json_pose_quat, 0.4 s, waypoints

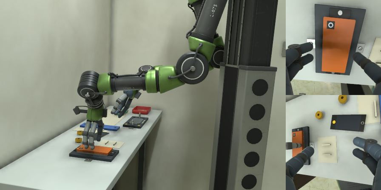R 390 -141 122, 55 14 -83, -29 -90 -34, 71, tips 0 -44 144, 12 43 145, -12 43 145. L 477 53 52, 3 0 -100, -34 -94 -2, 70, tips 0 44 142, 12 -44 143, -12 -44 143. Base. Camera 442 1075 410, -13 -98 -17, -99 13 5
{"right": {"position": [0.390, -0.141, 0.122], "rotation": [0.127, -0.937, 0.189, -0.266], "gripper": 0.071, "thumb": [0.000, -0.044, 0.144], "index": [0.012, 0.043, 0.145], "middle": [-0.012, 0.043, 0.145]}, "left": {"position": [0.477, 0.053, 0.052], "rotation": [0.005, -0.985, 0.172, -0.016], "gripper": 0.070, "thumb": [0.000, 0.044, 0.142], "index": [0.012, -0.044, 0.143], "middle": [-0.012, -0.044, 0.143]}, "base": [0.000, 0.000, 0.000]}

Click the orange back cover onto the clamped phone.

{"right": {"gripper": 0.070}, "left": {"position": [0.476, 0.087, 0.093], "rotation": [-0.010, -0.972, 0.169, -0.162], "gripper": 0.089, "thumb": [0.000, 0.054, 0.146], "index": [0.012, -0.053, 0.147], "middle": [-0.012, -0.053, 0.147]}}
